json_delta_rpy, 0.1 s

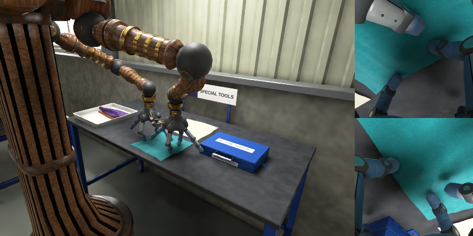R 396 -390 26, 0 0 -100, 95 30 0, 74, tips 0 -47 179, 146 0 157, 0 47 179, -145 0 158. L 393 -192 26, 0 0 -100, -98 -18 0, 74, tips 0 47 179, 146 0 157, 0 -46 179, -146 0 157. Base. Camera -353 -1090 579, 69 63 -36, 68 -74 1

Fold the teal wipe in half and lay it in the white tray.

{"right": {"position": {"x": -0.5, "y": -0.5, "z": -1.8}}, "left": {"position": {"x": -0.9, "y": 0.5, "z": -2.0}}}
